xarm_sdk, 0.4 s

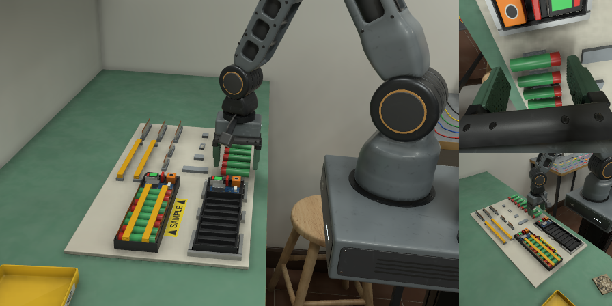R 366 -131 46, 0 0 -100, 100 4 0, 75. Base. Camera 291 849 559, 8 -89 -45, -99 -11 5
arm.set_servo_cartesian([365.8, -131.0, 45.8, 179.9, -0.1, 92.1])
arm.set_gripper_position(675)
base.move(0.0, 0.0, 0.0)

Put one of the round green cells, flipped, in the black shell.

arm.set_servo_cartesian([366.5, -131.4, 36.1, 180.0, -0.4, 92.0])
base.move(0.2, 0.0, 0.0)
